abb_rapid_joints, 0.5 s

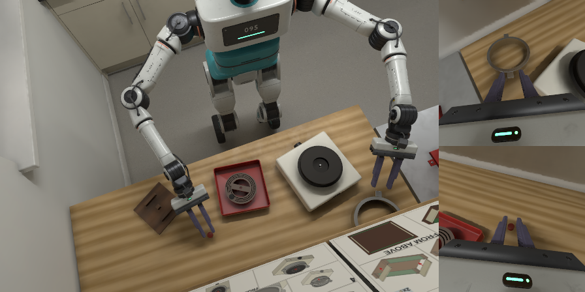R joints 72 50 -83 69 -110 25 15, 743 -336 53, 79 19 -58, 23 -97 -1, 26. L joints 82 44 -86 60 -87 42 -11, 743 308 84, 64 -27 -72, -39 -92 0, 40. Torso joints 363. Base. Camera 887 -204 1181, -38 -1 -93, 24 97 -10
T_ROB_R: MoveAbsJ [71.7,50.0,-83.2,69.5,-110.4,24.9,14.7], vmax, fine, tool0;
T_ROB_R: g_MoveTo 25.6;
T_ROB_L: MoveAbsJ [81.9,43.8,-86.1,59.7,-86.6,42.1,-10.8], vmax, fine, tool0;
T_ROB_L: g_MoveTo 40.2;
Set_torso [362.7];
Set_base [0.0,0.0,0.0];

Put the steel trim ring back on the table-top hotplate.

T_ROB_R: MoveAbsJ [71.7,50.0,-83.2,69.4,-110.4,24.9,14.7], vmax, fine, tool0;
T_ROB_L: MoveAbsJ [78.8,43.8,-84.8,58.4,-85.3,37.8,-14.0], vmax, fine, tool0;
